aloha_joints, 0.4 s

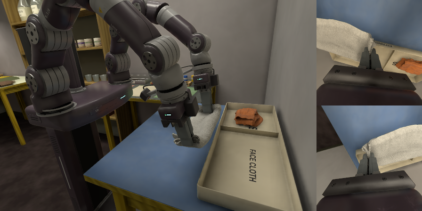R joints 4 31 12 91 18 37 -15, 535 -177 939, 18 18 -97, 2 98 18, 7. L joints -15 26 31 70 11 41 5, 545 31 941, 17 -18 -97, 5 98 -17, 8. Torso joints 669. Base. Camera 657 -560 1188, -43 83 -35, 90 43 -9
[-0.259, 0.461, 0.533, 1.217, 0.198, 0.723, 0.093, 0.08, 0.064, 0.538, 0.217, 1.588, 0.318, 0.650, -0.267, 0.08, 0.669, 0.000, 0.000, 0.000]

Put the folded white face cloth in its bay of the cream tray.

[-0.188, 0.732, 0.411, 0.947, 0.148, 0.757, 0.090, 0.06, -0.007, 0.801, 0.131, 1.263, 0.252, 0.686, -0.157, 0.06, 0.669, 0.000, 0.000, 0.000]
